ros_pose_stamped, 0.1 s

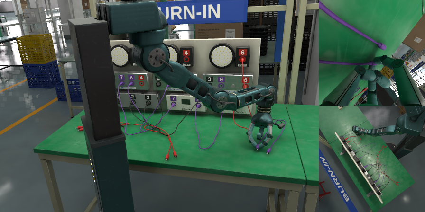R 521 -49 17, -53 -46 -71, -53 -47 71, 20, tips 0 30 106, 12 7 149, -11 6 148. Base. Camera -232 -895 676, 32 87 -39, 93 -37 -7
pose: {position: {x: 0.5209, y: -0.0493, z: 0.0169}, orientation: {x: 0.841, y: -0.382, z: -0.160, w: 0.347}}
gripper: {position: 0.0204}
thumb: {thumb_x: 0.0000, thumb_y: 0.0299, thumb_z: 0.1059}
index: {index_x: 0.0117, index_y: 0.0067, index_z: 0.1490}
middle: {middle_x: -0.0105, middle_y: 0.0061, middle_z: 0.1484}
base: {forward: 0.0000, left: 0.0000, turn_left: 0.000}

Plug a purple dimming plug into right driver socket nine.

pose: {position: {x: 0.5209, y: -0.0493, z: 0.0478}, orientation: {x: 0.841, y: -0.382, z: -0.160, w: 0.347}}
gripper: {position: 0.0176}
thumb: {thumb_x: 0.0000, thumb_y: 0.0298, thumb_z: 0.1060}
index: {index_x: -0.0091, index_y: -0.0051, index_z: 0.1336}
middle: {middle_x: 0.0094, middle_y: -0.0059, middle_z: 0.1328}
base: {forward: 0.0001, left: 0.0000, turn_left: 0.000}
